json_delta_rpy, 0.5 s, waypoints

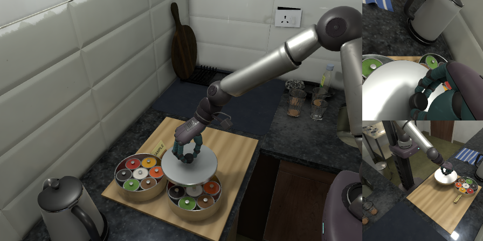R 576 -28 153, 0 0 -100, 68 73 0, 23, tips 15 27 124, 24 66 126, 6 65 125, -10 42 56, -22 42 51. Base. Camera 267 593 834, 37 -70 -61, -90 -44 -5

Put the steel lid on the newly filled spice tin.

{"arm": {"position": {"x": -38.3, "y": 50.3, "z": -33.3}, "rotation": {"roll": -0.2, "pitch": 0.0, "yaw": 7.3}, "grip": 0.08, "thumb": {"thumb_x": 2.0, "thumb_y": 20.2, "thumb_z": -6.1}, "index": {"index_x": -1.8, "index_y": -10.5, "index_z": -3.1}, "middle": {"middle_x": -0.4, "middle_y": -9.4, "middle_z": -3.5}, "ring": {"ring_x": 0.2, "ring_y": -0.1, "ring_z": 0.4}, "little": {"little_x": 0.4, "little_y": 0.0, "little_z": 0.0}}, "base": {"forward": -0.2, "left": 0.0, "turn_left": 0.0}}
